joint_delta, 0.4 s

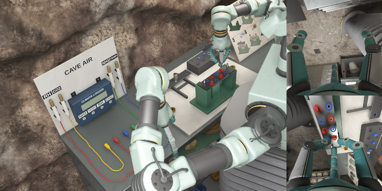R joints 84 69 -74 132 -127 123 -99, 355 -314 196, 0 0 -100, 49 -87 0, 20, tips 0 -18 146, 15 9 146, -16 8 147. L joints 122 64 -86 127 -109 135 -73, 324 301 346, 0 0 -100, 0 -100 0, 142, tips 0 82 147, 71 -41 147, -71 -41 147. Torso joints 428. Base. Camera -70 863 1159, 45 -59 -67, -86 -50 -14

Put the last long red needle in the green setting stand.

R520544464293473490342502t500499501i500500500m499500500 L500500500499500500499500 B500500500
